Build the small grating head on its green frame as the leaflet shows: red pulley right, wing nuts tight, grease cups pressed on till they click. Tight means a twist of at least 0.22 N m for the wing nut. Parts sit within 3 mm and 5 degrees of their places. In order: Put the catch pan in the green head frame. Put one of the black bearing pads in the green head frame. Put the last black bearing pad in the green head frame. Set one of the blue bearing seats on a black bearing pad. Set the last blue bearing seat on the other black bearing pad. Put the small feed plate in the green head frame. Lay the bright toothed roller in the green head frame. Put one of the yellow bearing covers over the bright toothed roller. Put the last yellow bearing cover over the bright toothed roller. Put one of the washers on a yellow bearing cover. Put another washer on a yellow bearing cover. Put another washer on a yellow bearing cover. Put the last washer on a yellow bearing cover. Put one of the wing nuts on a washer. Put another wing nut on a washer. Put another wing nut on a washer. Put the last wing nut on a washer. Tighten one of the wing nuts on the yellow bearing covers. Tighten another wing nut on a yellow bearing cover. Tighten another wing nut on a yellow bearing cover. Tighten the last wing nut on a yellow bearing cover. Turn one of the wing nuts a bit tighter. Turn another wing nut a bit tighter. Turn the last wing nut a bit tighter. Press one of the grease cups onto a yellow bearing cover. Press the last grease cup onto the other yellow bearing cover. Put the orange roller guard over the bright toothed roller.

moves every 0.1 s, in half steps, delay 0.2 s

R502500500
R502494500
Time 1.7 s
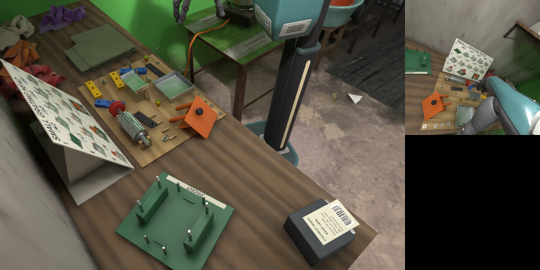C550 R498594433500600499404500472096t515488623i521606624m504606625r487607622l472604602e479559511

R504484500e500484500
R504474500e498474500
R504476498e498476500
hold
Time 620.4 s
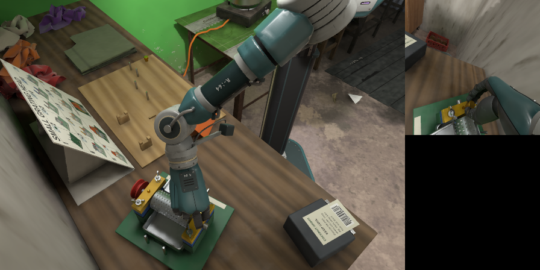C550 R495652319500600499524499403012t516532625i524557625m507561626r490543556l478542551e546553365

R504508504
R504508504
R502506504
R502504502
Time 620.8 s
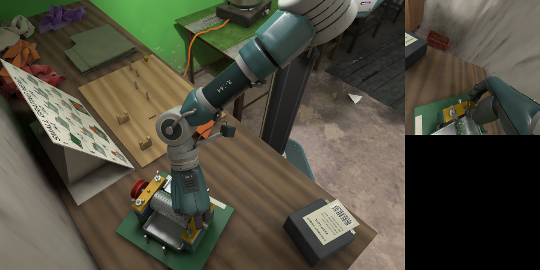C550 R495653319499600500524500403012t516532624i524557625m506561625r490543556l478542551e547554365

R502504502
R502504502
R502504502
R500502502
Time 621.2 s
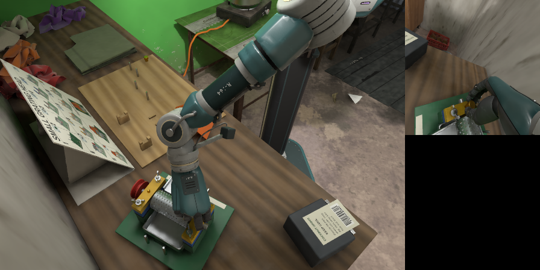C550 R496655319499600500524500403012t516533624i524557625m506561625r490543556l478542551e546555365

R500502502
R502502502
R504504502
R502504504
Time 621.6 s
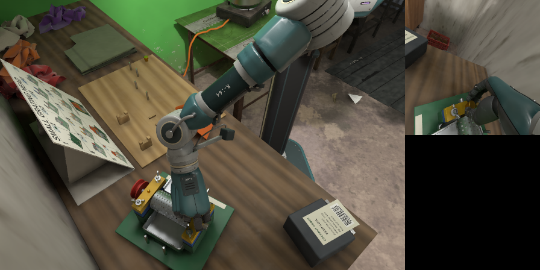C550 R495656319499600500524500403012t516533624i524557625m506561625r490543556l478542551e546556364

R502504504
R502502502
R502502502
hold
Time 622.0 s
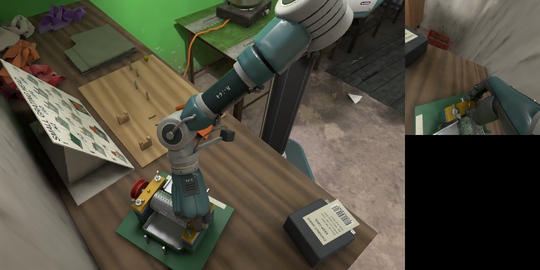C550 R495657319499600500524500403012t516533624i524557625m506561625r490543556l478542551e546557364

hold
R502500502502500500500t499512496i499496499m500493497
R502502504t500520493i498492497m500490495r500500501l500500501
R502506504t501525490i498489496m500487494
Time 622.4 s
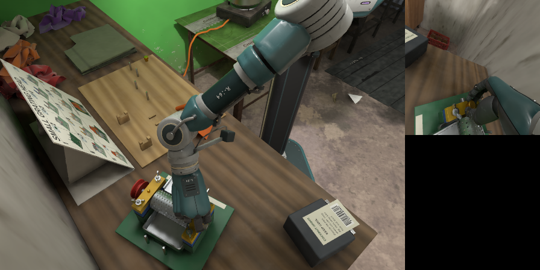C550 R496657319499600500524500403012t516533624i524557625m506561625r490543556l478542551e546557364

R502508504r499500500
R502512504l501500499
R502514504i497492497
R502516504r500501499
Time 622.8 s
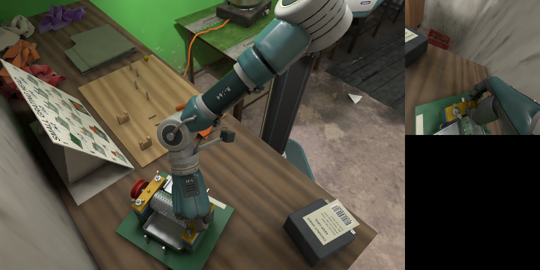C550 R495657319499600501524501403009t516534624i525555625m506560625r490543557l478542552e546558364

hold
hold
R500508502
R500502502
R502498504
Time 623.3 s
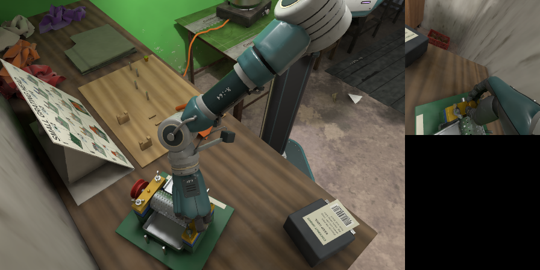C550 R496658319499600500524501403010t516534624i524555625m506560624r490543556l478542551e545558364

R502494504
R502492502
R502492502t501521492i499492497m499488494
Rt500518494i499494498m499489496
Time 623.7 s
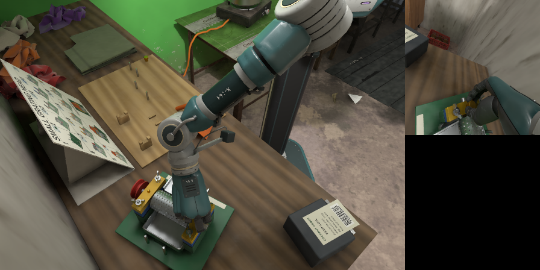C550 R496657319499600501524501403010t516534624i524556625m506561625r490543556l478542551e546558364

R502492502t501521493i498492498m499488495
Rt501523491i498492497m500487494
Rt501524490i498491496m500486493
R502498504i498490496
Ri497491496
hold
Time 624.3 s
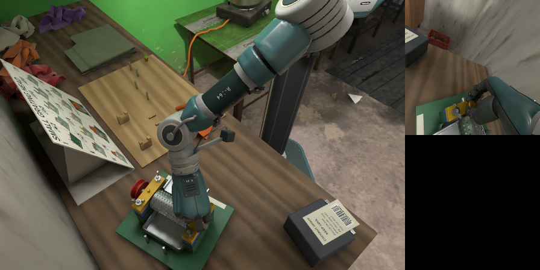C550 R496657319499600501524501403010t516534624i525555625m506561625r490543556l478542551e546557364

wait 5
Rt501522491
R502498502t500511496i499496498m499493497
Rt500499500i500501500m500499500
Rm500501500
Rt500499500i500502500m501502500
Rt500499500i500502500m500502500
Rt500497500i500503500m500503500
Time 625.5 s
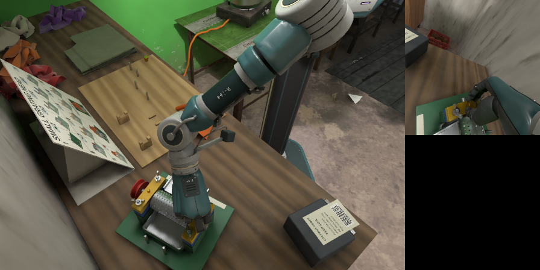C550 R496657319499600501524501403013t516532624i524557625m506563625r490543556l478542551e546557364

Rt500492500i500511500m500508500r500500503l500499501
Rt500494500m500506500r500498506l501498505
Ri500507500m500503500r500499504l500498504
Rm500499500r500498505l500499503
R502492502r500498503l501498503
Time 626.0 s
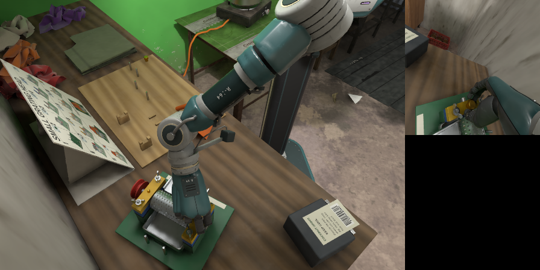C550 R496657319499600501524501403027t515526624i524567625m506570625r490543559l478541552e546557364

R502482502r500498503
R502468502r500499503l501499503
R502458502r500500502
R504464502
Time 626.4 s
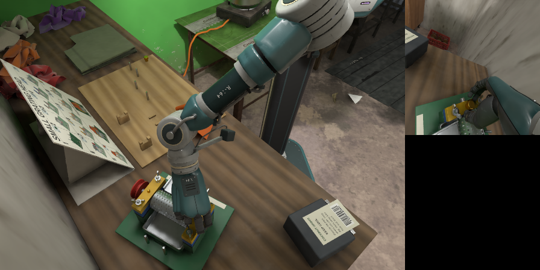C550 R496656319499600501524501403029t515525624i524568625m506569625r490540564l479538557e546556364

Rl500501501
R502496502
hold
Rt500499500i499501500m500501500l500500501
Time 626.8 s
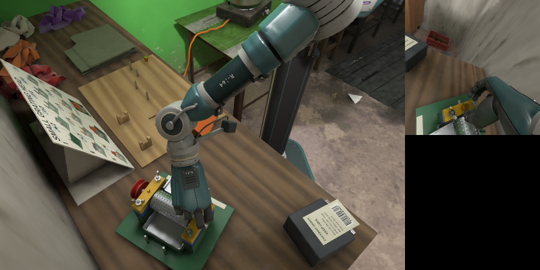C550 R496649319499600501523501403029t515525624i524568625m506569625r490540566l479538559e548552365

R497486520500504500500t500497500i499503500m500503500
R487470546500510500500
R476466581498518502500t500498500i500502500
R465478613498526500500
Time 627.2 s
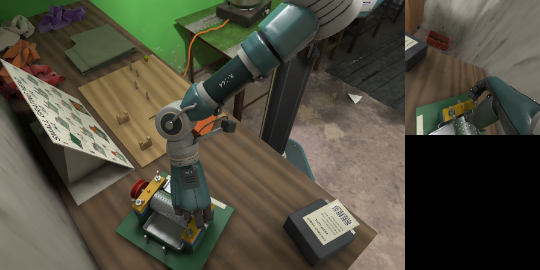C550 R495649321499600501523501403031t515524624i523569625m506570625r490540566l479539560e548551365

R459490629500530500500
R457498633502534500500
R459502633500536500500
R461504633500538500500
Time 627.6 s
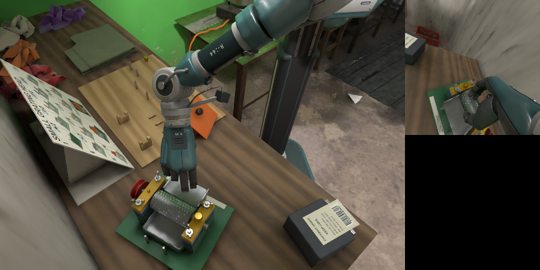C550 R488644342499600500505500400034t515522624i523571625m506572625r490540566l479539560e546544367

R461506631500540500500
R461508631500540500500
R459510633502542500500
R459510633502544500500
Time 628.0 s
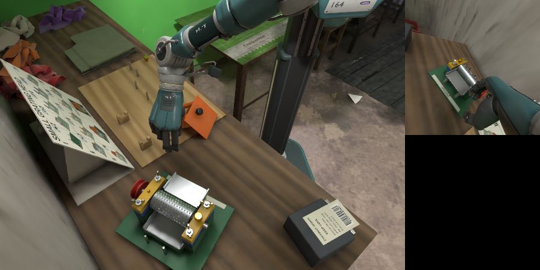C550 R479645370499600500477500403034t515522624i523571625m506572625r490540566l479539560e535543369

R461510633500544500500
R461510633500546500500
R461512633500546500500
R463512633500546500500
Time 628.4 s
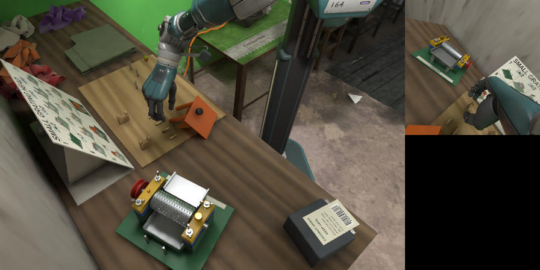C550 R470647399500600500447500415034t515522624i523571625m506572625r490540566l479539560e518548373

R461512633500546500500
R461512631500546500500
R463514631502546502500
R463514633502546502500
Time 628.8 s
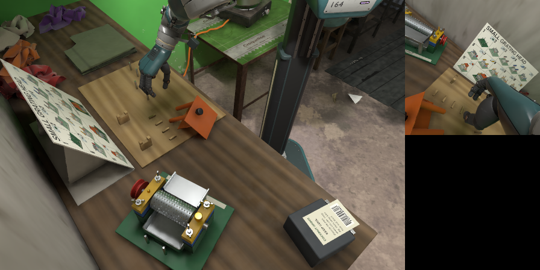C550 R461650427500600500421500438034t515522624i523571625m506572625r490540566l479539560e498554385

R463514631500544500500
R463516633500542500500
R463516633500540502500
R463518631502540502500
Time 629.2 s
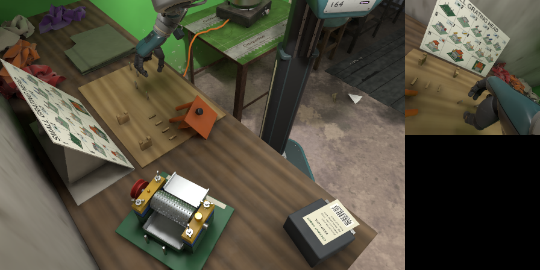C550 R452654455500600500405500468034t515522624i523571625m506572625r490540566l479539560e483559402

R463520631502538500500
R463522629502536500500
R463530627502534502500
R463540621500532502500
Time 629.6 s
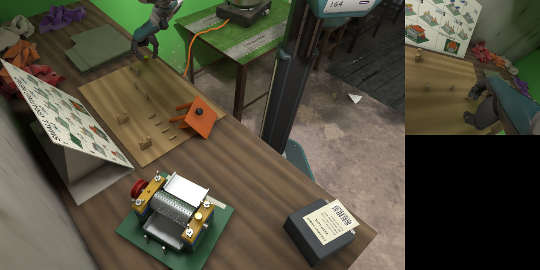C550 R444658484500600500400500497034t515522624i523571625m506572625r490540566l479539560e473564422

R472550595500524502500
R483558558502516502500
R493546524502510500500
R498522502
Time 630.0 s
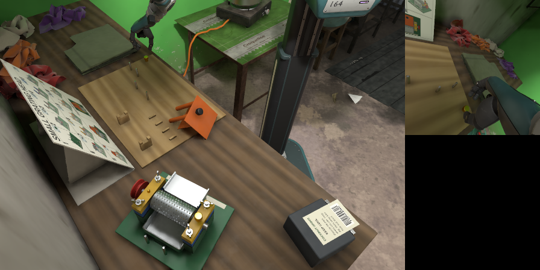C550 R436667509500600499402500520034t515522624i523571625m506572625r490540566l479539560e468569444

hold
hold
hold
hold
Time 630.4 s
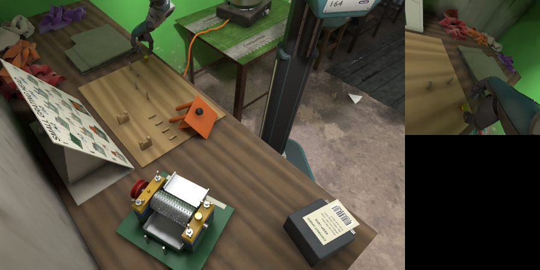C550 R435673513500600500403500524034t515522624i523571625m506572625r490540566l479539560e468571450

hold
R502498494
hold
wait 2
R504512498
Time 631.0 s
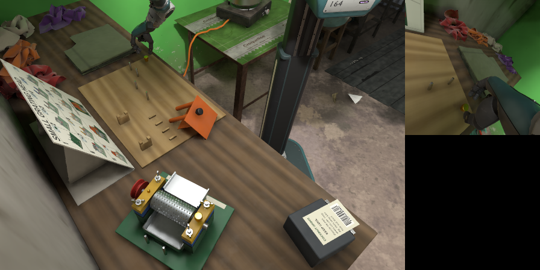C550 R435673512500600500403500524034t515522624i523571625m506572625r490540566l479539560e468571449

R504524498500498502500
R504528500
R502524500
R502520498
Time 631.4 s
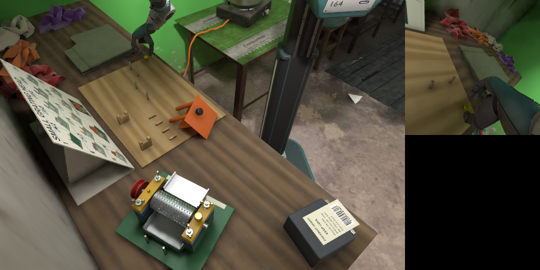C550 R435676512500600500403500524034t515522624i523571625m506572625r490540566l479539560e468572451

R502514498
R502508498
hold
hold
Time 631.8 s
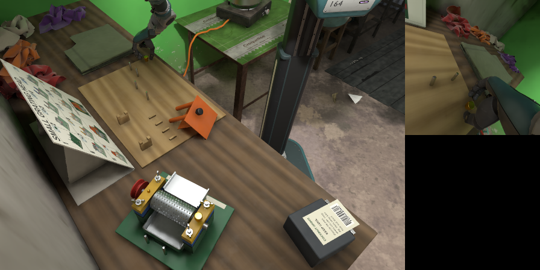C550 R435680512499600500403499523034t515522624i523571625m506572625r490540566l479539560e469573455

hold
Rt500505500i500495500m500495500
hold
Rm500495500
Rt500504500i500495500m500495500
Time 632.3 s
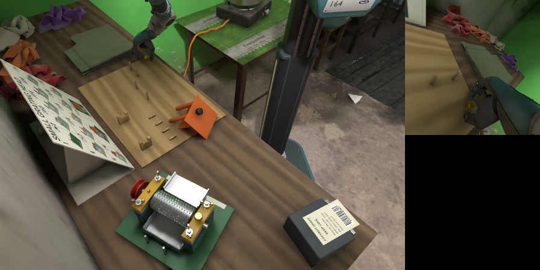C550 R435681512499600500403499523030t515524624i523569625m506569625r490540566l479539560e469574455

Rt500503500i500495500m500495500
Rt500503500i500495500m500495500
Rt500504500i500495500m500495500
Ri500495500m500495500
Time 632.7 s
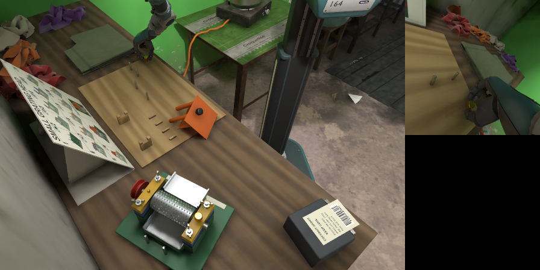C550 R435681512499600500403499523019t515529624i523563625m506563626r490540566l479539560e469574455

Rt499499500i500495500m500499500
Ri500495500
Ri500495500
Rt500502500i500499500m500498499
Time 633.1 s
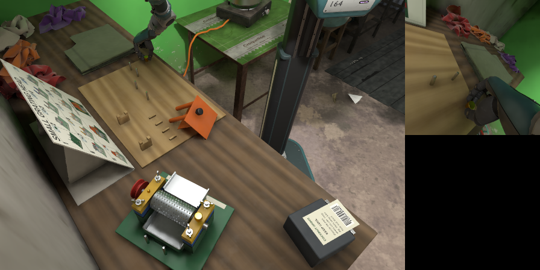C550 R435681512499600500403499523015t515529625i524558626m506561626r490540566l479539560e469573455

Rt501507499i500499499m500496499r500500499l500500499
Rr500500497l501500498
Rm500497499l501500497
Rt501506498i499498499r500500497
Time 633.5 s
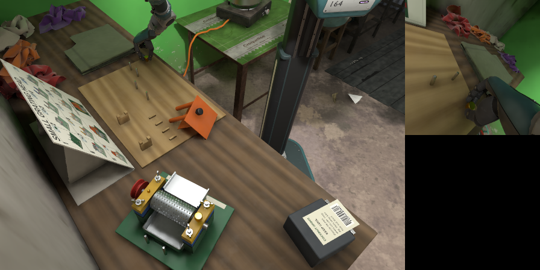C550 R435681512499600500403499523014t515530625i524556626m506560626r490540565l478539559e469573455

Rm500496498r500500497l500500497
hold
Rr500501498l500501498
R502484498t500506499r500501498
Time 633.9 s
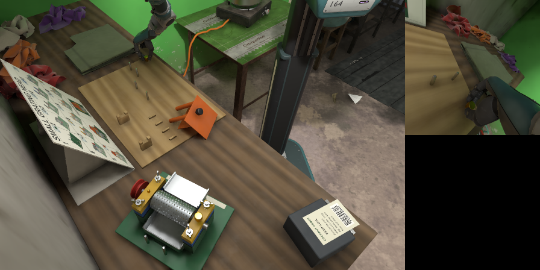C550 R435681512499600500403499523013t516530624i524556625m507560626r490540562l479539556e469574455

R502462498500498500500t500507499l500501499
R504430494500496500500i500497499r500501498l500501498
R504400488500494500500
R507386468500492500500
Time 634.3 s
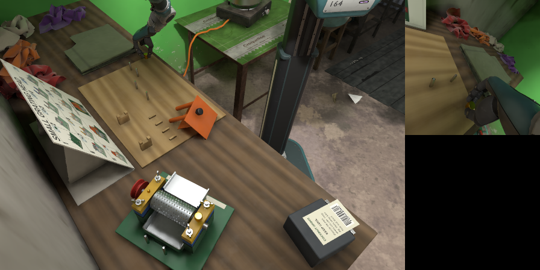C550 R435676512499600500403500522013t516530624i523556625m507560625r490541559l479540554e469572453

R511386446500490500500t500508498i499497499m499495498r500501499l500501499
R514400422500488500500r500501498l500501499e517486392
R518418402500488500500e529492383
R521436385498486500500r499501498l500500499e539492385
